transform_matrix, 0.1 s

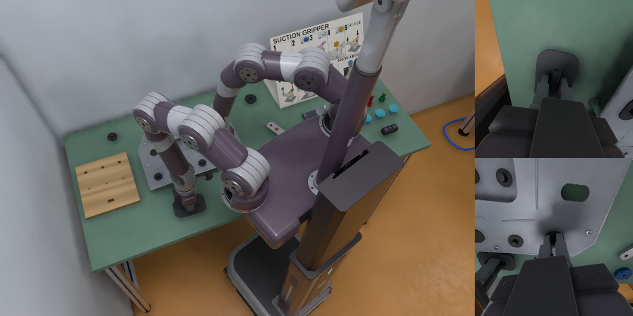R 363 59 77, 1 0 -100, 1 -100 0, 12. L 275 269 24, 0 0 -100, 94 -34 0, 23. Base. Camera -344 530 1365, 42 -33 -85, -62 -79 0
right matrix: 1.000 0.007 0.010 0.363 0.007 -1.000 0.001 0.059 0.010 -0.001 -1.000 0.077; gripper: 0.012
left matrix: 0.337 0.942 -0.004 0.275 0.942 -0.337 0.002 0.269 0.000 -0.004 -1.000 0.024; gripper: 0.023
base: 0.000 0.000 0.000

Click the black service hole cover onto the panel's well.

right matrix: 0.968 -0.252 0.002 0.362 -0.252 -0.968 0.004 0.057 0.001 -0.004 -1.000 0.071; gripper: 0.000
left matrix: 0.337 0.942 -0.004 0.275 0.942 -0.337 0.002 0.269 0.001 -0.004 -1.000 0.023
